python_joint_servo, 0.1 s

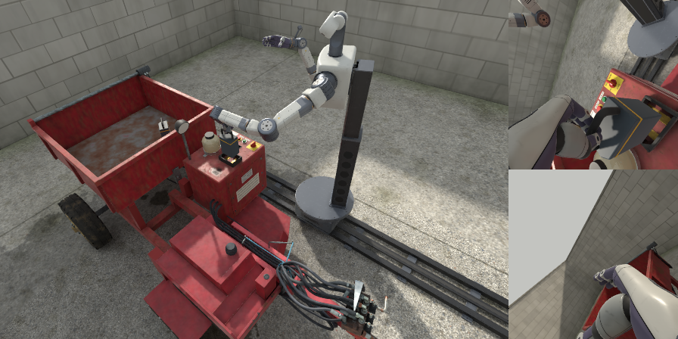R joints 14 25 25 134 -103 58 -114, 475 -229 1346, 30 95 9, 93 -31 19, 96, tips 15 -12 123, 21 106 124, 4 106 125, -13 107 122, -28 104 102. L joints 57 44 -52 68 97 -82 -119, 625 288 989, 43 -9 -90, 53 83 17, 0, tips 17 -44 123, 20 -55 125, 5 -56 125, -12 -57 121, -27 -52 110. Torso joints 810. Base. Camera -93 1619 2092, 28 -67 -69, -94 -32 -6
right.servo_j([0.239, 0.430, 0.438, 2.336, -1.802, 1.006, -1.983])
right.gripper.move(0.096)
right.move_thumb(0.015, -0.012, 0.123)
right.move_index(0.021, 0.106, 0.124)
right.move_middle(0.004, 0.106, 0.125)
right.move_ring(-0.013, 0.107, 0.122)
right.move_little(-0.028, 0.104, 0.102)
left.servo_j([0.997, 0.768, -0.911, 1.178, 1.695, -1.435, -2.071])
left.gripper.move(0.000)
left.move_thumb(0.017, -0.044, 0.123)
left.move_index(0.020, -0.055, 0.125)
left.move_middle(0.005, -0.056, 0.125)
left.move_ring(-0.012, -0.057, 0.121)
left.move_little(-0.027, -0.052, 0.110)
torso.move(0.810)
base.move(0.000, 0.000, 0.000)

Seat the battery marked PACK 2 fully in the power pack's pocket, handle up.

right.servo_j([0.233, 0.430, 0.448, 2.341, -1.793, 1.007, -1.985])
left.servo_j([1.001, 0.776, -0.907, 1.197, 1.699, -1.440, -2.057])
left.move_thumb(0.020, -0.073, 0.106)
left.move_index(0.020, -0.034, 0.116)
left.move_middle(0.005, -0.047, 0.120)
left.move_ring(-0.012, -0.054, 0.120)
